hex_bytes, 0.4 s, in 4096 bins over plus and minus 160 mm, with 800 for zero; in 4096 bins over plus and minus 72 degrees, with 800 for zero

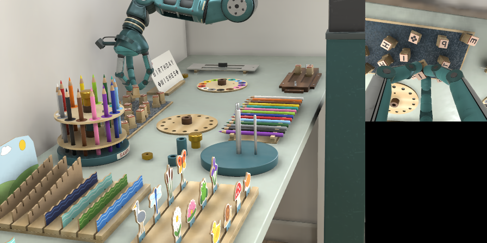R -165 432 1683, -1 100 2, 68 0 74, 9, tips 0 -17 152, 3 2 151, -15 9 152. Base. Camera 515, -2 31 95, 100 6 0

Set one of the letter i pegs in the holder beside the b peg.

900A677F976A954622FFF800800800800800800800800800800800800
